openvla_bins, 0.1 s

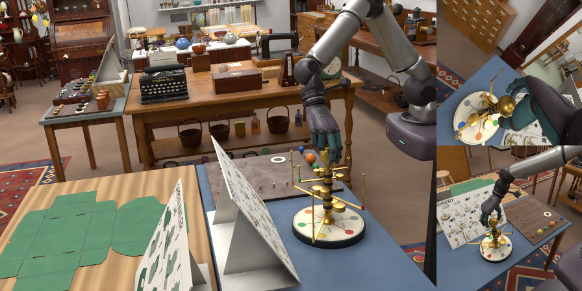R 302 23 1232, 9 92 38, 18 36 -92, 58, tips 15 10 125, 24 83 126, 6 83 126, -10 40 66, -21 39 60. Base. Camera 736, -9 -93 -36

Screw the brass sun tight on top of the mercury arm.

128 128 128 125 91 114 154 128 128 128 128 128 128 128 128 128 128 128 128 128 128 128 128 128 128
